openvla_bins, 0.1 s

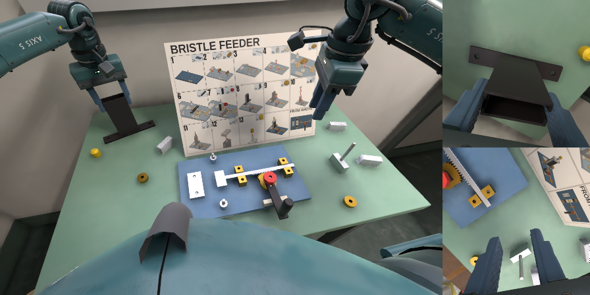R 217 -88 436, 0 65 76, 14 -76 64, 32. L -303 -128 551, 0 64 76, -86 39 -33, 61. Base. Head -12 50. Camera 1258, 0 -64 -77

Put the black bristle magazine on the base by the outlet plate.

128 128 128 128 128 128 75 128 126 125 128 128 128 119 128 128 128 128 128
